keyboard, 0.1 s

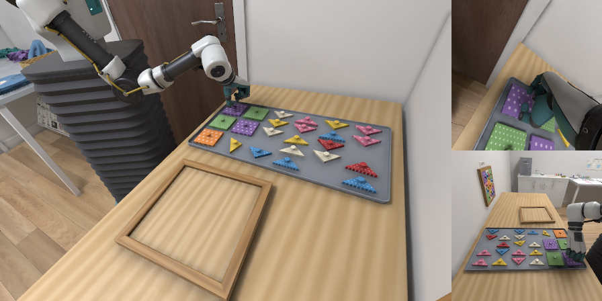R -9 410 740, 0 100 0, 56 0 83, 11, tips 17 28 107, 18 65 108, 7 44 74, -10 40 66, -22 39 59. Base. Camera 440, -7 65 76, 99 11 0

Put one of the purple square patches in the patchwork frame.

> f4 s1 x1
